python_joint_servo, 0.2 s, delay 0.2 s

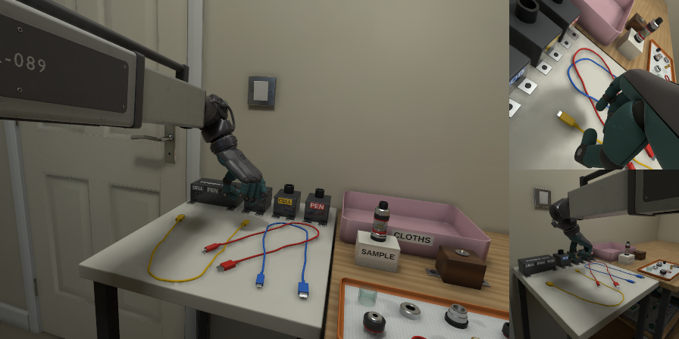R joints 5 83 184 -30 -87 97, 706 -145 58, 2 11 -99, -16 -98 -12, 13, tips 17 26 104, 17 70 106, 6 36 86, -8 32 78, -18 32 70. Torso joints 707. Base. Camera 36 -300 302, 96 18 -22, 20 -98 6
arm.servo_j([0.086, 1.454, 0.184, -0.529, -1.511, 1.693])
arm.gripper.move(0.013)
arm.move_thumb(0.017, 0.026, 0.104)
arm.move_index(0.017, 0.070, 0.106)
arm.move_middle(0.006, 0.036, 0.086)
arm.move_ring(-0.008, 0.032, 0.078)
arm.move_little(-0.018, 0.032, 0.070)
torso.move(0.707)
base.move(0.000, 0.000, 0.000)

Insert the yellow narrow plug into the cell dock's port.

arm.servo_j([0.088, 1.386, 0.201, -0.532, -1.455, 1.734])
arm.gripper.move(0.003)
arm.move_thumb(0.017, 0.030, 0.103)
arm.move_index(0.018, 0.065, 0.104)
arm.move_ring(-0.008, 0.031, 0.077)
arm.move_little(-0.017, 0.032, 0.069)
